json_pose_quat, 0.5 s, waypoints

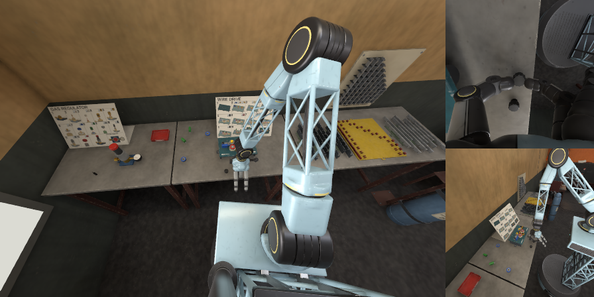R 447 135 874, 0 0 -100, -99 -12 0, 18, tips 0 -23 159, 30 124 157, 0 19 161, -30 124 157. Base. Camera 11 208 1770, 56 4 -83, 7 -100 0
{"arm": {"position": [0.447, 0.135, 0.874], "rotation": [0.002, 0.747, -0.665, -0.002], "gripper": 0.018, "thumb": [0.000, -0.023, 0.159], "index": [0.030, 0.124, 0.157], "middle": [0.000, 0.019, 0.161], "ring": [-0.030, 0.124, 0.157]}, "base": [0.000, 0.000, 0.000]}

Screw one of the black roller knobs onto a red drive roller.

{"arm": {"position": [0.450, 0.136, 0.887], "gripper": 0.003, "thumb": [0.000, -0.013, 0.153], "index": [0.030, 0.109, 0.169], "middle": [0.000, 0.004, 0.153], "ring": [-0.030, 0.110, 0.169]}, "base": [0.000, 0.000, 0.001]}
